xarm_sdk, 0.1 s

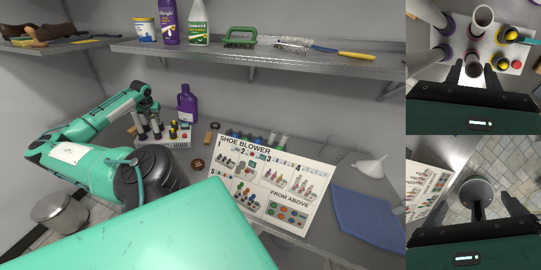R 499 -38 358, 0 0 -100, 0 -100 0, 110. L 121 812 194, 11 24 -97, 92 -39 1, 45. Base. Head 65 40. Camera 89 80 656, 32 69 -65, 91 -42 0
right.set_servo_cartesian([499.4, -38.4, 357.8, 179.9, 0.1, 0.0])
right.set_gripper_position(850)
left.set_servo_cartesian([121.4, 811.6, 194.3, 179.6, -15.1, 66.9])
left.set_gripper_position(346)
base.move(0.0, 0.0, 0.0)
head.move(64.9, 40.3)

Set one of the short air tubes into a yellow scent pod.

right.set_servo_cartesian([499.4, -38.6, 357.8, 179.9, 0.1, 0.0])
left.set_servo_cartesian([123.0, 811.5, 226.0, 179.6, -15.1, 66.9])
